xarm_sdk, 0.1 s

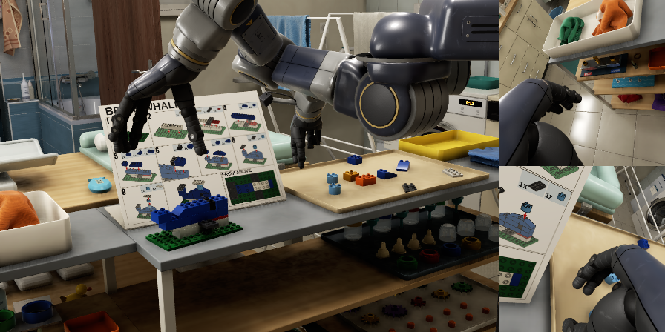R 422 -339 105, 0 1 -100, 42 -91 -1, 36, tips 15 21 124, 23 71 125, 6 72 125, -10 40 66, -21 39 59. L 400 332 292, 0 0 -100, -100 0 0, 96, tips 15 12 123, 21 -106 124, 4 -106 125, -13 -107 122, -28 -104 102. Base. Camera -71 1100 487, 39 -89 -25, -92 -39 -3
right.set_servo_cartesian([422.0, -339.4, 105.1, -179.4, -0.2, 24.6])
right.set_gripper_position(315)
right.move_thumb(15.3, 21.2, 124.0)
right.move_index(23.5, 71.4, 124.9)
right.move_middle(6.1, 72.2, 124.9)
right.move_ring(-9.9, 40.4, 65.7)
right.move_little(-21.4, 39.2, 59.1)
left.set_servo_cartesian([400.2, 332.3, 291.9, 179.8, 0.1, -90.0])
left.set_gripper_position(850)
left.move_thumb(15.1, 12.0, 123.1)
left.move_index(21.1, -105.7, 124.2)
left.move_middle(4.0, -106.2, 125.3)
left.move_ring(-12.5, -106.9, 121.5)
left.move_little(-28.1, -104.4, 102.2)
base.move(0.0, 0.0, 0.0)

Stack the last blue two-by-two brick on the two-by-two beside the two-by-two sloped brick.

right.set_servo_cartesian([408.2, -390.9, 101.3, -179.3, -0.1, 17.6])
right.set_gripper_position(311)
right.move_thumb(15.3, 20.2, 124.0)
right.move_index(23.5, 73.4, 124.9)
right.move_middle(6.1, 73.2, 124.9)
right.move_ring(-9.9, 40.4, 66.7)
right.move_little(-20.7, 39.3, 59.0)
left.set_servo_cartesian([400.3, 332.4, 292.0, 179.9, 0.1, -90.0])
base.move(0.0, -0.1, 0.0)
